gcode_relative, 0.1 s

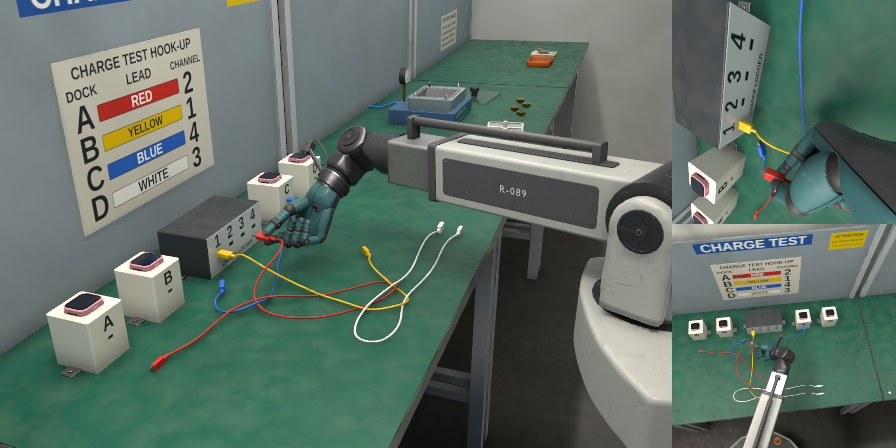R 639 -213 95, 63 78 -8, 10 -19 -98, 0, tips 16 41 122, 16 60 122, 7 32 72, -8 29 64, -17 31 57. Base. Camera 337 857 590, 15 -90 -40, -99 -15 -3

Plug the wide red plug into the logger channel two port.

G91 G1 X-2.5 Y-10.1 Z-3.8 A2.9 B1.3 C-2.1 S0.0
